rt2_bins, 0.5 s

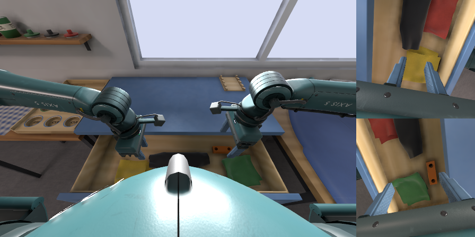R 315 -167 857, 1 9 -100, 100 0 1, 87. L 294 122 832, 0 -8 -100, -100 1 0, 36. Base. Head 0 49. Camera 107 0 1211, 66 0 -75, 0 -100 0

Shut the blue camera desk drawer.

0 161 62 163 128 131 99 23 130 132 135 128 128 128 190 128 128 128 128 128
